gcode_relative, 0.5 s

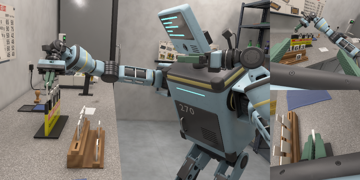R 735 -263 221, 37 66 -65, 87 -50 0, 4. L 381 150 381, 41 -91 -7, -91 -41 5, 110. Base. Camera 1037 735 439, -59 -78 -21, -81 59 7

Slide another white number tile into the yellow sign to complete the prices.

T1 G91 G1 X0.0 Y-0.2 Z-11.3 A0.0 B0.0 C0.0 S0.0
